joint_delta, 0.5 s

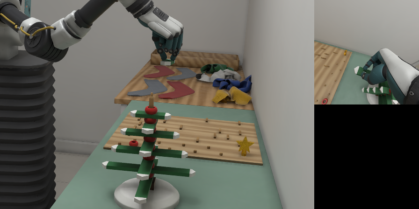R joints 62 45 71 47 -94 13, 584 -528 328, 11 32 -94, 95 -32 0, 3, tips 15 33 124, 16 57 126, 7 45 63, -10 43 56, -22 42 51. Torso joints 304. Base. Camera 507 -1668 513, 4 96 -27, 100 -3 5

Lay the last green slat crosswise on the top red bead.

R499502499503501500497t501508498i501493497m500500500r500500500l500500500 B480463514
